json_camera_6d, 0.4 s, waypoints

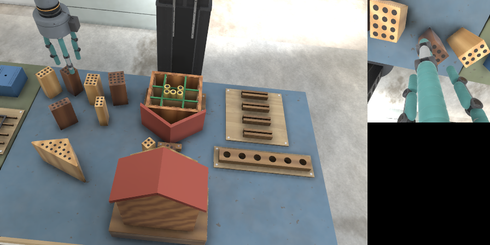R -394 -207 1014, -5 57 82, -58 65 -49, 64. Base. Camera 1666, 6 -58 -81
{"arm": {"position": [-0.394, -0.207, 1.014], "rotation": [0.812, 0.499, -0.302, -0.582, 0.650, -0.489], "gripper": 0.064}, "base": [0.000, 0.000, 0.000]}

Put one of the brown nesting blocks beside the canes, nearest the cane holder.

{"arm": {"position": [-0.392, -0.196, 1.038], "rotation": [0.808, 0.509, -0.297, -0.586, 0.640, -0.497], "gripper": 0.064}, "base": [0.000, 0.001, 0.000]}
